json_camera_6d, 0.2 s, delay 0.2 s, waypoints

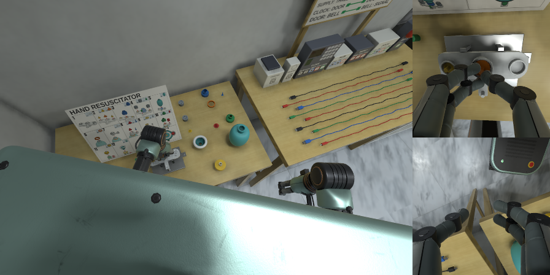R 313 195 667, 0 42 91, -100 -4 1, 35, tips 0 -27 146, 12 25 146, -12 25 146. L -199 87 842, -7 39 92, 97 -20 16, 0, tips 0 8 145, 12 -9 146, -12 -2 145. Base. Camera 1605, 0 -42 -91
{"right": {"position": [0.313, 0.195, 0.667], "rotation": [-0.038, 0.908, -0.416, -0.999, -0.035, 0.014], "gripper": 0.035, "thumb": [0.000, -0.027, 0.146], "index": [0.012, 0.025, 0.146], "middle": [-0.012, 0.025, 0.146]}, "left": {"position": [-0.199, 0.087, 0.842], "rotation": [-0.245, -0.900, 0.361, 0.967, -0.198, 0.163], "gripper": 0.000, "thumb": [0.000, 0.008, 0.145], "index": [0.012, -0.009, 0.146], "middle": [-0.012, -0.002, 0.145]}, "base": [0.000, 0.000, 0.000]}

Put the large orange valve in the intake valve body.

{"right": {"position": [0.312, 0.195, 0.666], "rotation": [-0.050, 0.907, -0.418, -0.999, -0.044, 0.025], "gripper": 0.035, "thumb": [0.000, -0.026, 0.146], "index": [0.012, 0.026, 0.146], "middle": [-0.012, 0.026, 0.146]}, "left": {"position": [-0.199, 0.086, 0.841], "rotation": [-0.245, -0.899, 0.362, 0.967, -0.198, 0.163], "gripper": 0.005, "thumb": [0.000, 0.012, 0.145], "index": [0.012, -0.014, 0.147], "middle": [-0.012, -0.007, 0.145]}, "base": [0.000, 0.000, 0.000]}
